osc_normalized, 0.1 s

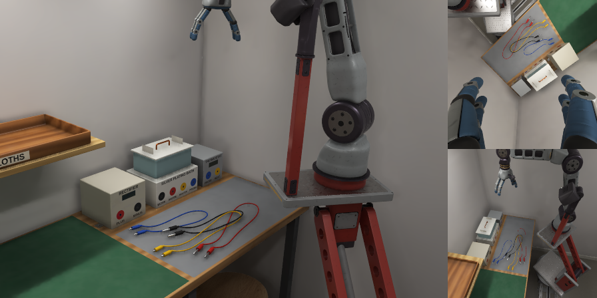R 519 339 650, 0 0 -100, 0 100 0, 126, tips 18 -74 147, 18 74 147, -18 74 147, -18 -74 147. Base. Camera -1075 689 861, 91 -23 -35, -23 -97 5

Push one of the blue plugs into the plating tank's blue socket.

[-0.013, 0.018, -0.013, 0.000, 0.000, 0.000, -1.00, 0.000, 0.009, 0.000, 0.000, -0.006, 0.000, 0.000, -0.006, 0.000, 0.000, 0.006, 0.000, 0.000, 0.000, 0.000]
